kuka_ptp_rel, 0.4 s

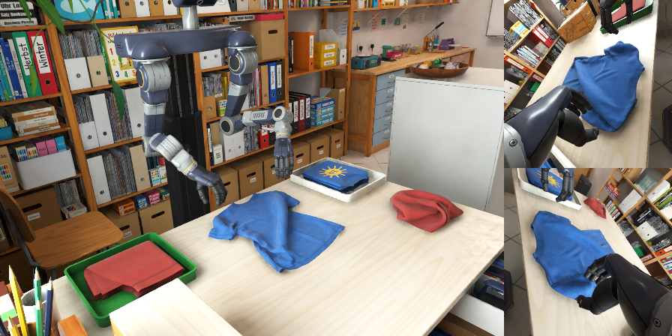R joints 5 -15 14 116 38 -80 -60, 363 -189 102, 4 4 -100, 74 67 5, 37, tips 15 21 124, 21 72 125, 4 73 126, -12 73 121, -28 75 109. L joints 7 -13 1 115 33 -78 -55, 375 137 101, 3 -4 -100, -68 73 -5, 36, tips 15 -21 124, 21 -72 125, 4 -72 125, -13 -73 122, -27 -75 109. Torso joints 631. Base. Camera 1369 -881 717, -69 61 -38, 67 74 -5

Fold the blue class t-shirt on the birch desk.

R: PTP_REL {A1 1.20, A2 10.05, A3 3.98, A4 -7.60, A5 2.26, A6 -12.07, A7 -12.38}
L: PTP_REL {A1 0.28, A2 9.99, A3 1.28, A4 -8.08, A5 3.93, A6 -9.25, A7 -9.88}
